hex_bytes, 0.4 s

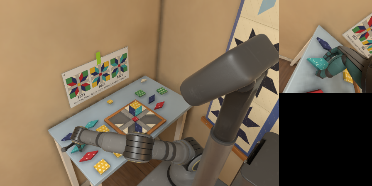R -292 855 637, 0 100 -1, -43 1 90, 46, tips 13 10 105, 18 68 106, 3 69 105. Base. Camera 1691, 1 63 78, 100 -1 0

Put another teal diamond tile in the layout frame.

800800800800800800A7680287D7F87FF776800801776801800800800
